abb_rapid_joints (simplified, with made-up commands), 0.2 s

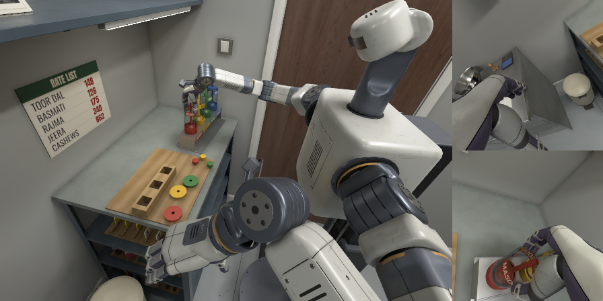R joints 48 64 -36 99 40 -92 65, 574 -479 1075, 1 1 -100, 69 -72 0, 60, tips 15 8 124, 24 83 125, 6 83 125, -10 41 57, -21 41 52. L joints 121 88 -97 139 -100 82 -127, 400 310 1185, 0 0 -100, -100 0 0, 96, tips 15 12 123, 21 -106 124, 4 -106 125, -13 -107 122, -28 -104 102. Torso joints 778. Base. Camera 350 499 1589, 2 -79 -61, -99 -9 7
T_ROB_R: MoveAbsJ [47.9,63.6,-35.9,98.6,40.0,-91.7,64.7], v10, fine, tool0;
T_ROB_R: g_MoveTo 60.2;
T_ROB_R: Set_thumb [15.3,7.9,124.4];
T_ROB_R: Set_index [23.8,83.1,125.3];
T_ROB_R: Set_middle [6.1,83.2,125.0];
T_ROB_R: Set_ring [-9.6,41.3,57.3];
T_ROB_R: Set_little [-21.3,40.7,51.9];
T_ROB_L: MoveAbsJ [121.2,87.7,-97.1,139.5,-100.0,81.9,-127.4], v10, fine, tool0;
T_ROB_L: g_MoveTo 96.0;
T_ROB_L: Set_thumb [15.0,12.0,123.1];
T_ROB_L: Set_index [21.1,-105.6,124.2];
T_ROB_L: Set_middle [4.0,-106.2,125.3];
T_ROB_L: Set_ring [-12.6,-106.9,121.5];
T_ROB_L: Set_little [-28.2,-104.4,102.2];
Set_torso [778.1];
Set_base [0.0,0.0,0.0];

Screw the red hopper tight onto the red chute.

T_ROB_R: MoveAbsJ [51.1,58.3,-37.4,95.8,33.8,-103.1,75.5], v150, fine, tool0;
T_ROB_R: g_MoveTo 45.6;
T_ROB_R: Set_thumb [15.9,25.3,122.6];
T_ROB_R: Set_index [22.8,73.5,124.6];
T_ROB_R: Set_middle [6.1,73.8,123.3];
T_ROB_R: Set_ring [-10.4,42.0,56.6];
T_ROB_R: Set_little [-21.3,41.5,51.3];
T_ROB_L: MoveAbsJ [121.3,87.9,-97.0,139.7,-99.9,82.0,-127.4], v10, fine, tool0;
Set_base [0.0,-0.1,0.0];
